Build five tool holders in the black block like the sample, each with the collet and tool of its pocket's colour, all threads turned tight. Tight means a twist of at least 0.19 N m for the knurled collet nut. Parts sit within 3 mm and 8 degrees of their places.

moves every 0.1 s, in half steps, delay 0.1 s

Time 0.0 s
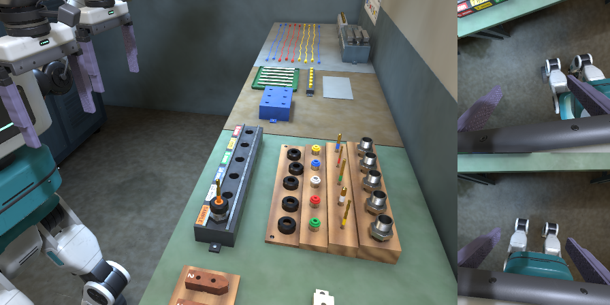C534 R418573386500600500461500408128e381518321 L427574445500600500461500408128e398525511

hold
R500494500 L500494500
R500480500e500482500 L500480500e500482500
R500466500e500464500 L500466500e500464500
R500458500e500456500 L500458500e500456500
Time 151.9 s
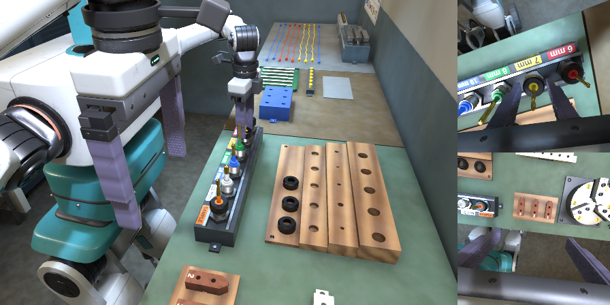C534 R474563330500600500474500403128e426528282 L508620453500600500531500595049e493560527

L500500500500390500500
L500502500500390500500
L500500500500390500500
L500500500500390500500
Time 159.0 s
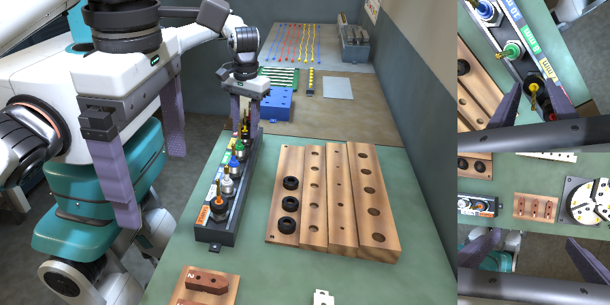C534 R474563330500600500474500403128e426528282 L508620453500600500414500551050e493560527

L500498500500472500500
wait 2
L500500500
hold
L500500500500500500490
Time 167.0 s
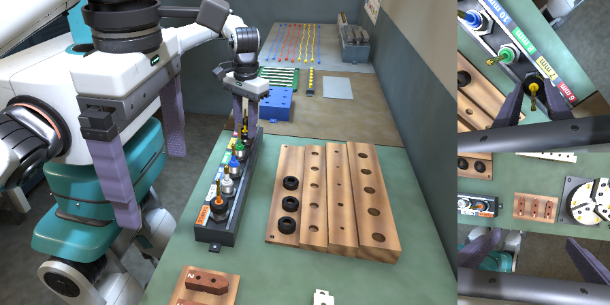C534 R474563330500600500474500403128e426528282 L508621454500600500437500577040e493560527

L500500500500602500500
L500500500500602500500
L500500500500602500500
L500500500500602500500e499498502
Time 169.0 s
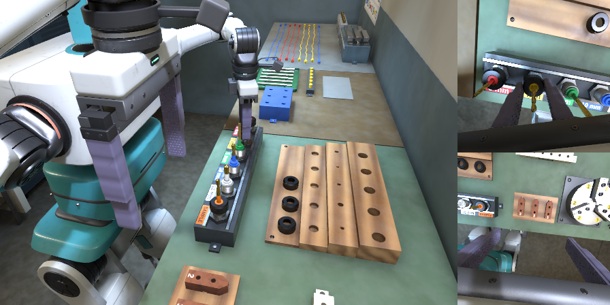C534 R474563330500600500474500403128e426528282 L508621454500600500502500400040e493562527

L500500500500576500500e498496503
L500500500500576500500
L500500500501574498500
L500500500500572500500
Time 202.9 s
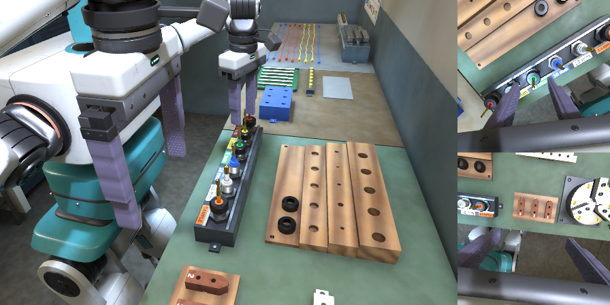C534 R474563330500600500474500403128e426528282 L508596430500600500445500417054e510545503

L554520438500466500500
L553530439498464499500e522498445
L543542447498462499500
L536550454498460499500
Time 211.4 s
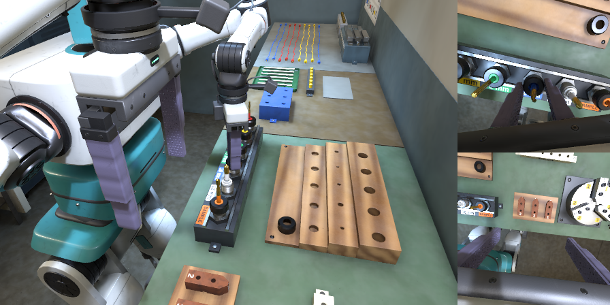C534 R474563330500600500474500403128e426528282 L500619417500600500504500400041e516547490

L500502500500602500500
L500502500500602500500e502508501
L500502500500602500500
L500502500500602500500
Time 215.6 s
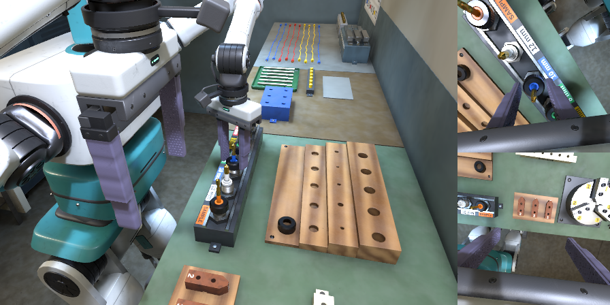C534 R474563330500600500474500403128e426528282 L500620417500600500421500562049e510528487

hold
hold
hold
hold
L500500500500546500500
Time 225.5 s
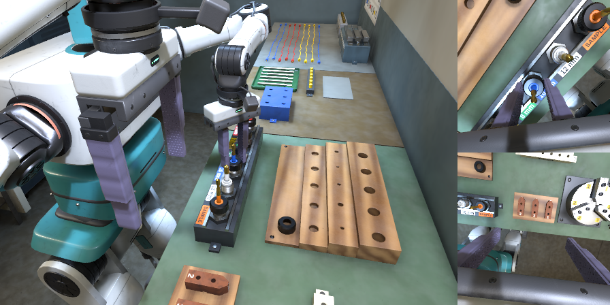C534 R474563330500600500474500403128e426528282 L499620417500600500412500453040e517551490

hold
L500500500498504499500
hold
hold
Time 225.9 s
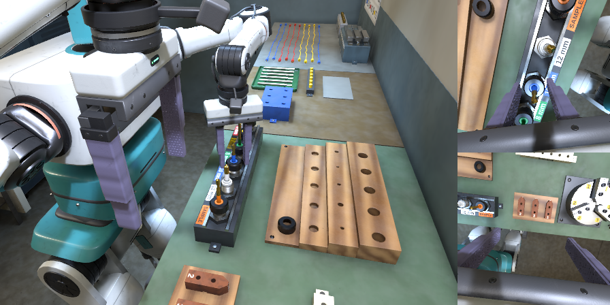C534 R474563330500600500474500403128e426528282 L500620417500600500402500480050e517552490

hold
hold
L500500500500454500500e498488499
L500500500500408500500
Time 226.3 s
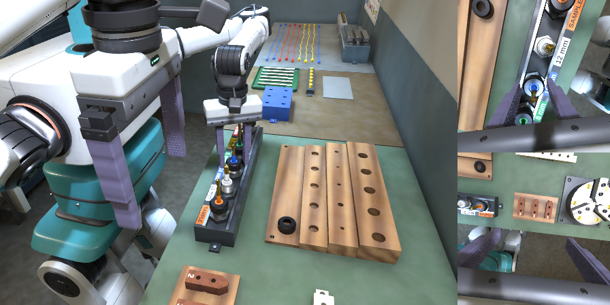C534 R474563330500600500474500403128e426528282 L500620417500600500402500480050e517552490

L500500500500392500500
L500500500499392502500e497488501
L500500500499390502500
L500500500500390500500
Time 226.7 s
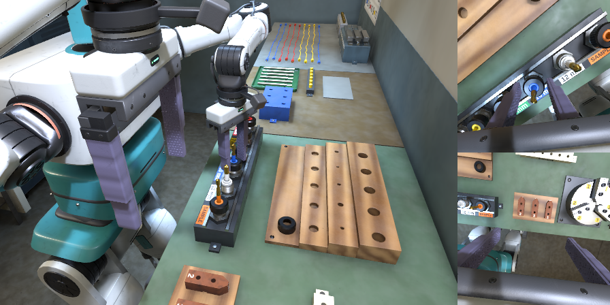C534 R474563330500600500474500403128e426528282 L499620417500600500441500419050e517549490

L500500500500392500500
L500500500500392500500e497484501
L500500500499390502500
L500500500500390500500
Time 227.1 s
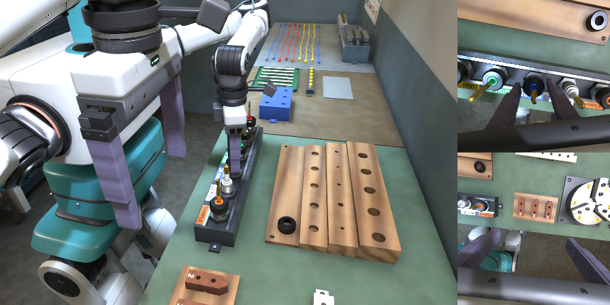C534 R474563330500600500474500403128e426528282 L500621417500600500519500402050e516547489

L500500500500390500500e497486498
L500500500500392500500
L500500500498392499500
L500500500498392499500e494482501
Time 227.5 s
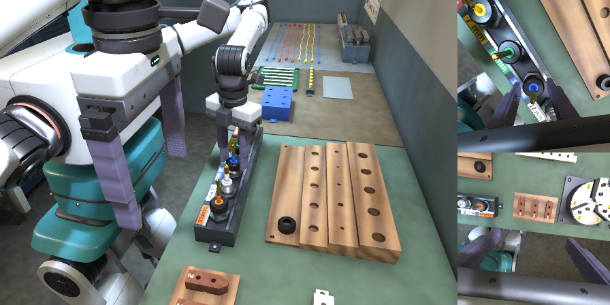C534 R474563330500600500474500403128e426528282 L500621417500600500585500447050e516544489

L500500500500390500500
L500498500499390502500
L500500500499392502500
L500500500500392500500e495482497
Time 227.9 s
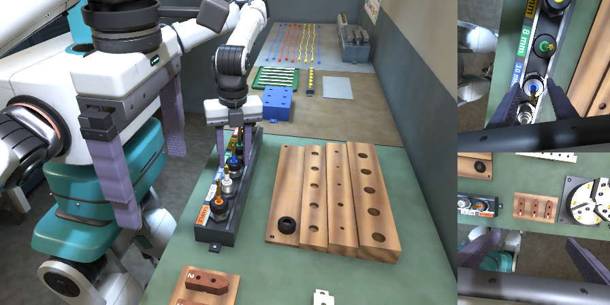C534 R474563330500600500474500403128e426528282 L500620417500600500596500526050e515541489

L500500500500390500500
L500500500500390500500
L500500500500392500500e493480496
L500500500500392500500
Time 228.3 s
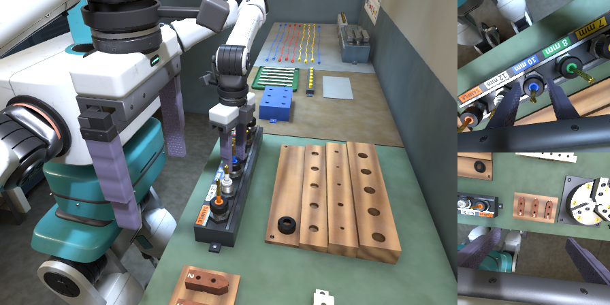C534 R474563330500600500474500403128e426528282 L500621417500600500537500593050e513536489

L500500500500390500500
L500500500500390500500
L500500500500392500500e493476493
L500500500500398500483
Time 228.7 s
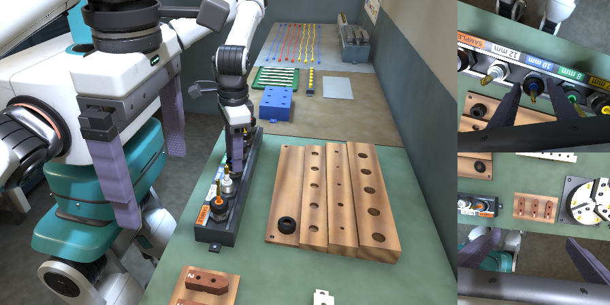C534 R474563330500600500474500403128e426528282 L500621417500600500467500594050e512534488

L500500500500434500500
L500500500500474500500
hold
hold
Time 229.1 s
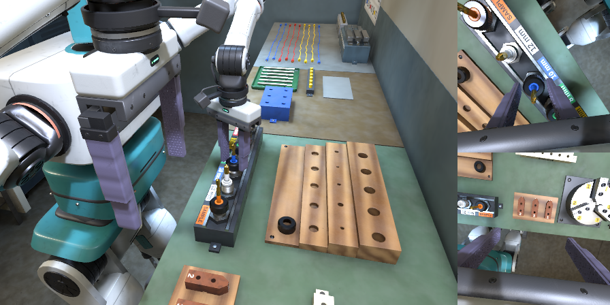C534 R474563330500600500474500403128e426528282 L500621417500600500425500567050e511530487

hold
hold
L500500500500500500500
hold
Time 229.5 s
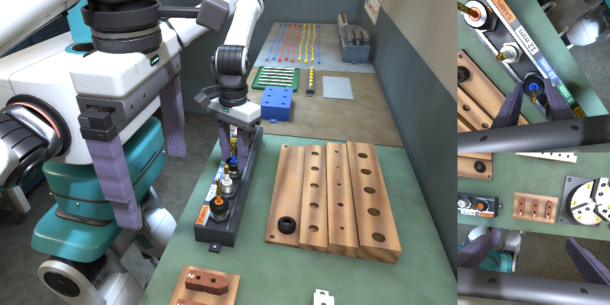C534 R474563330500600500474500403128e426528282 L500620417500600500425500567041e511530487

hold
L500500500500500500490
L500500500500524500500
L500500500500566500500
L500500500500596500500
L500500500500604500500e504516501
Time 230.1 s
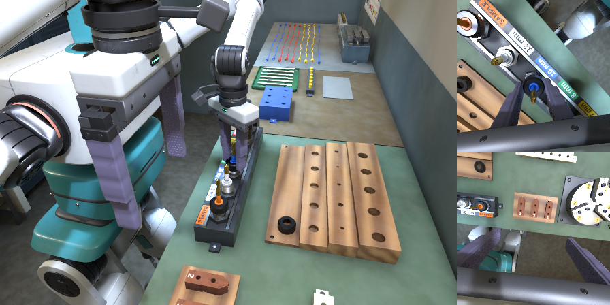C534 R474563330500600500474500403128e426528282 L500620417500600500442500582041e512532488

L500500500500606500500
L500500500500606500500
L500500500500606500500
L500500500500606500500e504514501
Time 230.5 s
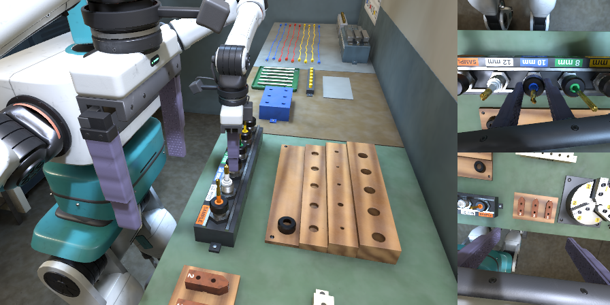C534 R474563330500600500474500403128e426528282 L500621417500600500518500598041e513536489

L500500500501606498500
L500500500501606498500
L500500500500606500500
L500500500500606500500e503512502
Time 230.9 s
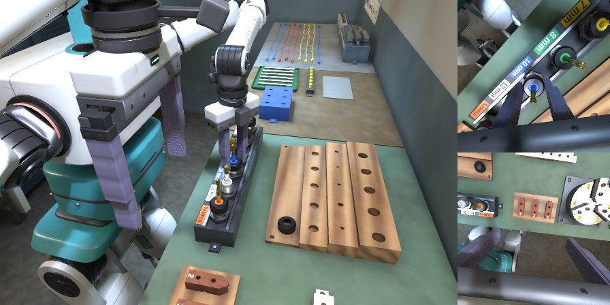C534 R474563330500600500474500403128e426528282 L499621416500600500583500556041e514540489

L500500500500606500500
L500500500501606498500
L502500501501606498500
L502500501500606500500e502510501
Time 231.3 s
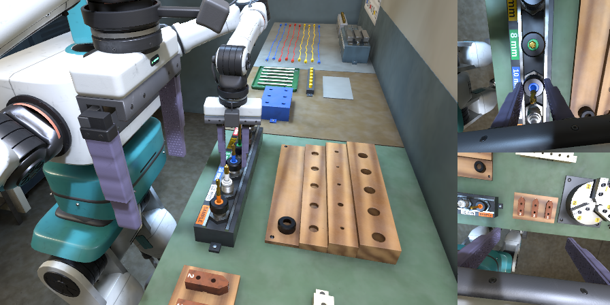C534 R474563330500600500474500403128e426528282 L499621417500600500596500471041e516544489

L502500501500606500500
L502500501499606497500
L502500501499606497500
L500500500500606500500e503510499
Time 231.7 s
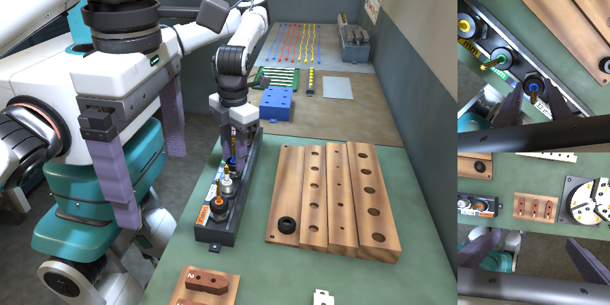C534 R474563330500600500474500403128e426528282 L499621417500600500554500416041e516546490

L501500498500606500500
L501500498500606500500
L501500498500598500500e501504498
L500500500500586500500
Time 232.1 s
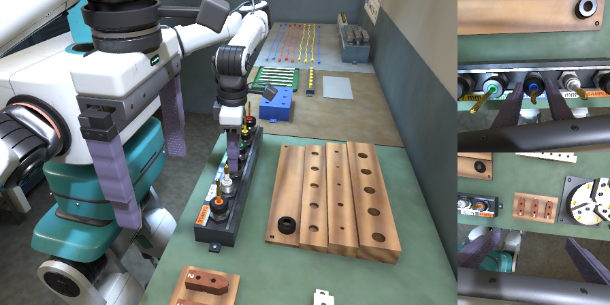C534 R474563330500600500474500403128e426528282 L500621417500600500478500402040e517549490

L500500500500578500500
L500500500500574500500
L500500500500574500500
L499500502500574500500
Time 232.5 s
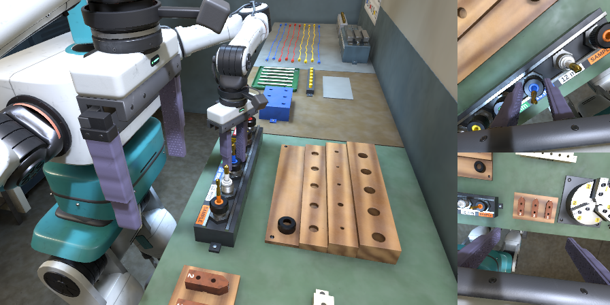C534 R474563330500600500474500403128e426528282 L500621416500600500428500430042e517550490

L499500502500556500500
L499500502501528498500
L500500500
L500500500500504500500
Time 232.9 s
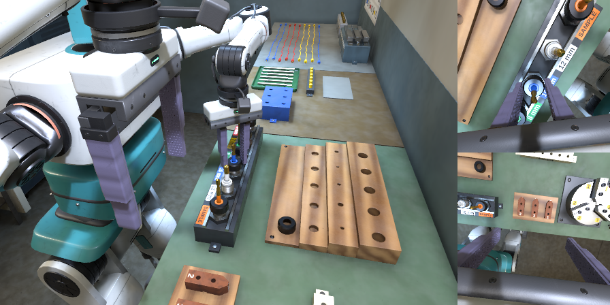C534 R474563330500600500474500403128e426528282 L499621417500600500408500462042e517552489

hold
hold
L500500500500504500514
hold
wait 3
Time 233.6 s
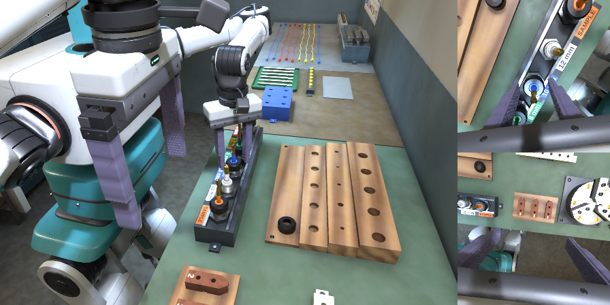C534 R474563330500600500474500403128e426528282 L500621417500600500407500463055e517552489

hold
L500490500500496500500e498488503
L500474500500488500500e496478502
L500450500500478500500e493468503
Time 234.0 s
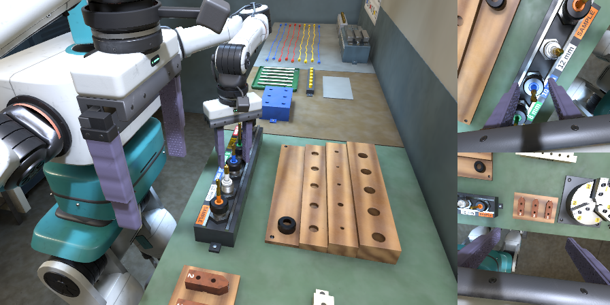C534 R474563330500600500474500403128e426528282 L500618417500600500408500460055e517549490

L500430500500468500500
L500422500500464500500
L500424500500464500500
L502438497500470500500
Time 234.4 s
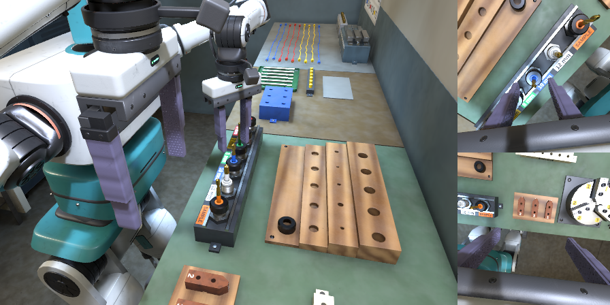C534 R474563330500600500474500403128e426528282 L499604417500600500419500441055e515543490

L508458491500476500500
L520480477500476500500
L535496463500472500500e505488467
L546510449500468500500e509492455
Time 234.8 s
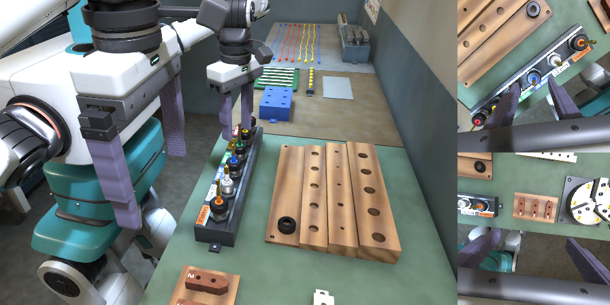C534 R474563330500600500474500403128e426528282 L503596413500600500433500426055e514538488

L554518438500466500500
L551530438500464500500
L542540449500462500500
L535550456498460499500
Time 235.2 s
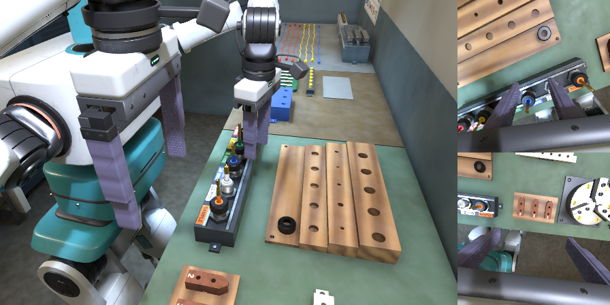C534 R474563330500600500474500403128e426528282 L513601401500600501455501411055e517538476

L535558456498462499500
L536560454498462499500
L535562451498462499500
L534562453498462499500
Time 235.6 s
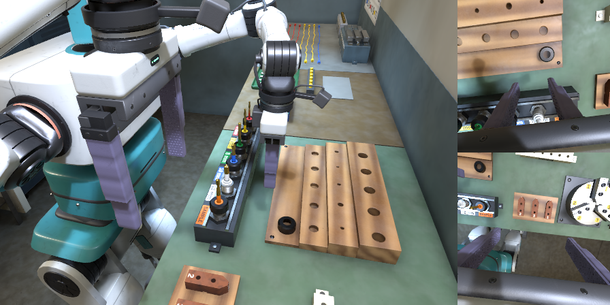C534 R474563330500600500474500403128e426528282 L521614391499600501483501401055e519543467

L534562453498462499500
L531554458499466497500e499518458
L524542468499474497500e498514467
L516524480498484499500
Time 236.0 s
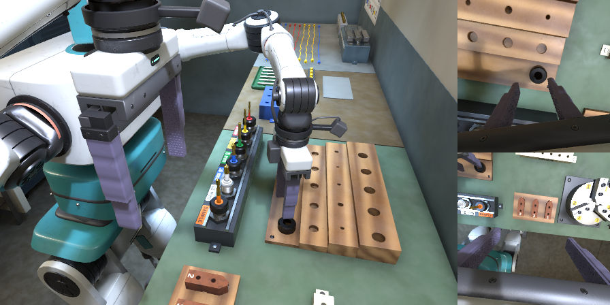C534 R474563330500600500474500403128e426528282 L528626381500600501510501400055e520549456

L507510490
L502502497498498499500
hold
hold
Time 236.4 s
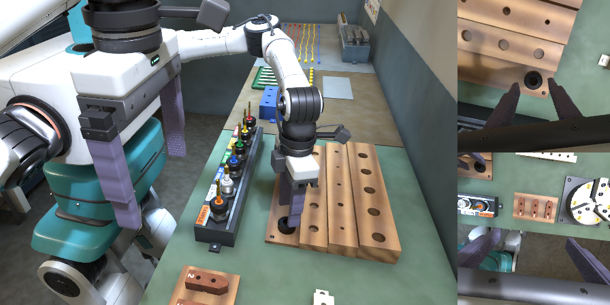C534 R474563330500600500474500403128e426528282 L529629379500600500515500401055e519551453

L499516502
L499534502
L499542502
L500536500
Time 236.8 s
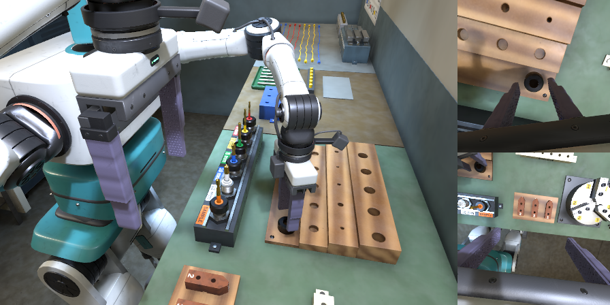C534 R474563330500600500474500403128e426528282 L529633380500600500515500401055e520553453

L500522500
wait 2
L500498500500500500478
hold
L500500500
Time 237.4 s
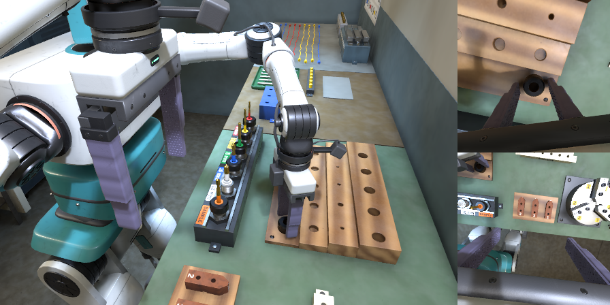C534 R474563330500600500474500403128e426528282 L529637380500600500515500401055e520555453

hold
hold
hold
L500498500
L500484500500492500500
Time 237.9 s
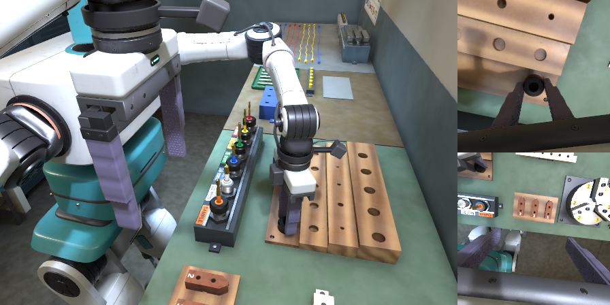C534 R474563330500600500474500403128e426528282 L529637380500600500515500401040e520555453

L500466500500484500490
L495442504500474500500
L487426508500466500500
L481430511500462500500
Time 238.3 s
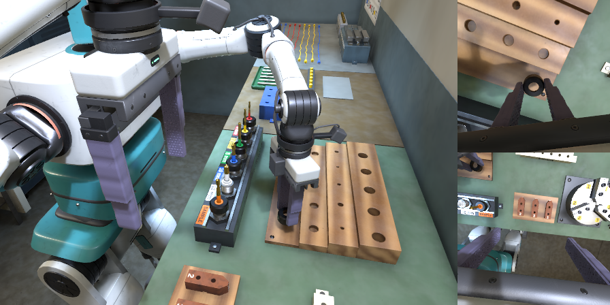C534 R474563330500600500474500403128e426528282 L528628380500600500530500405040e520551454

L472446513500462500500
L466450518502462501500
L459446521500462500500
L456446523499462502500e489456527
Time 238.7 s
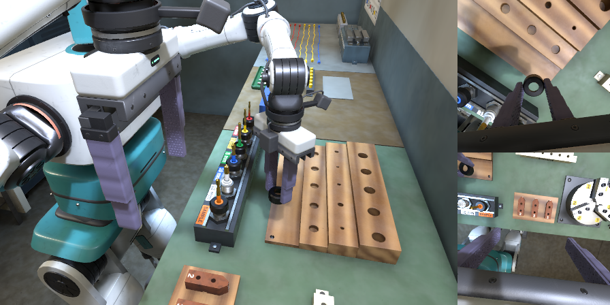C534 R474563330500600500474500403128e426528282 L521614384501600500559499419040e518541459

L456446526501462503500
L457444524502462501500
L456446523500462500500
L459454521500462500500
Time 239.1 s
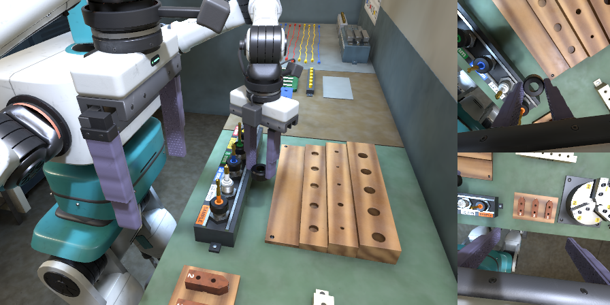C534 R474563330500600500474500403128e426528282 L512603389501600500577499436040e516534463

L461462522502462501500
L451470527501464503500
L440480532499464502500
L445490531500470500500
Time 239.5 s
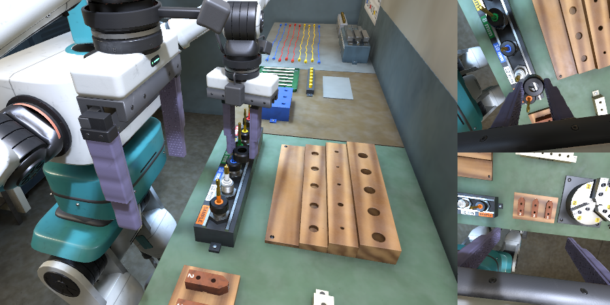C534 R474563330500600500474500403128e426528282 L502596394500600500592500460040e513527468

L461498522502478501500e488480514
L480502508
hold
L500500500500500500500
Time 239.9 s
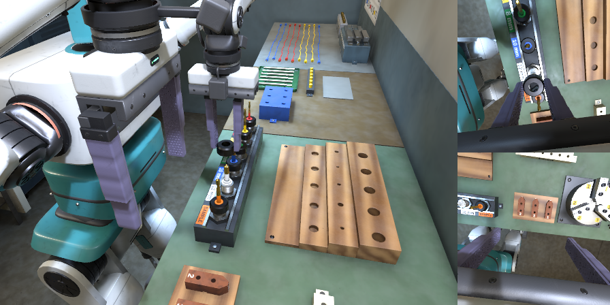C534 R474563330500600500474500403128e426528282 L495595398500600500596500473040e510523472

hold
L500498500500492500500
L500500500500454500500
L500500500500412500500
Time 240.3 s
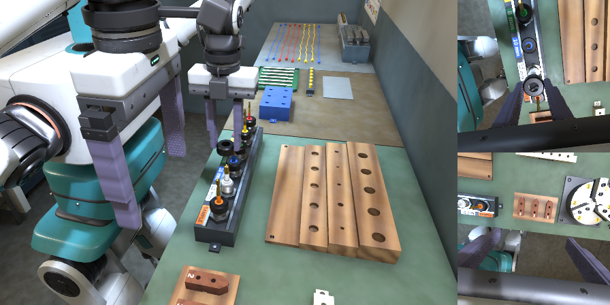C534 R474563330500600500474500403128e426528282 L495595398500600500598500480040e510523472

L500500500500394500500e474464502
L500500500500396500500
L500508500498428499500
L500518500498462499500
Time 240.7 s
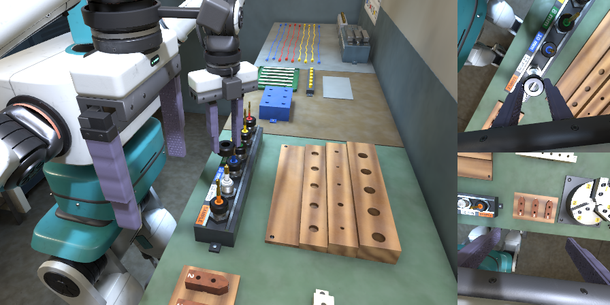C534 R474563330500600500474500403128e426528282 L495595398500600500586500551040e506516472

L502532501500474500500
L500544500500470500500
L500548500500466500500
L500548500500466500500
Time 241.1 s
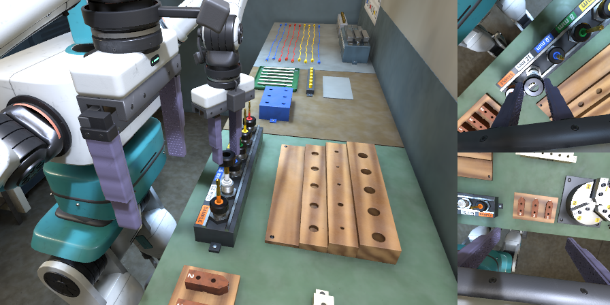C534 R474563330500600500474500403128e426528282 L495603398500600500572500570040e506516470

L500546500500468500500
L500542500500468500500
L500534500500474500500
L500526500500482500500e498496489
